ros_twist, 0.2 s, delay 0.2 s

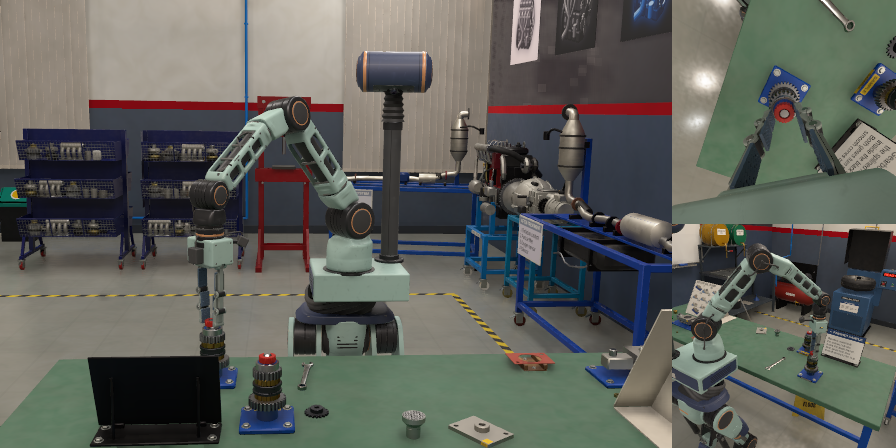R 401 -361 159, 1 1 -100, 73 68 1, 37. Base. Camera 1978 -226 628, -98 9 -16, 9 100 2

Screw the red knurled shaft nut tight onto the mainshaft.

twist: {linear: {x: 0.000, y: 0.000, z: 0.000}, angular: {x: 0.00, y: 0.00, z: 0.00}}
gripper: {position: 0.000}
cmd_vel: {linear: {x: 0.000, y: 0.000}, angular: {z: 0.00}}
